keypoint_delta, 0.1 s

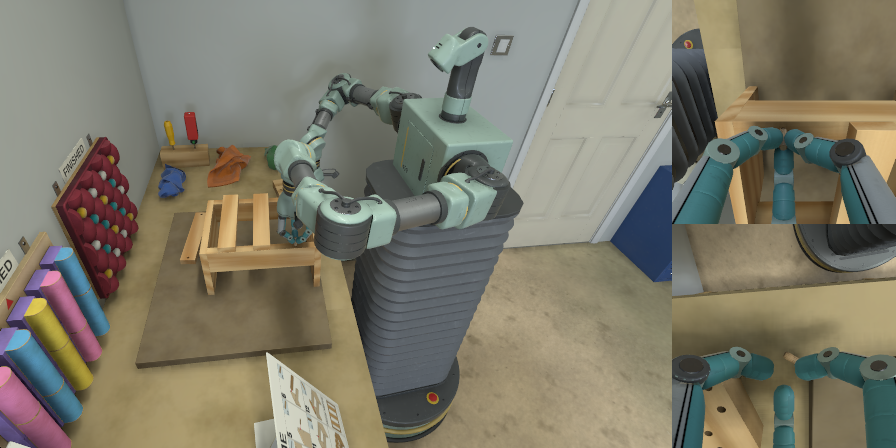R -45 866 1214, 0 100 0, -42 0 -91, 21, tips 0 -18 133, 16 9 133, -16 9 133. L -68 685 788, 0 100 0, -78 0 -63, 3, tips 0 9 146, 9 -4 147, -7 -4 146. Base. Camera 900, 4 63 78, 100 -6 0

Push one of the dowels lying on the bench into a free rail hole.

R500500500502500504498500496i500500500m500500500 L500507500503500502496500497t500492496i489507493m509505494 B500500500
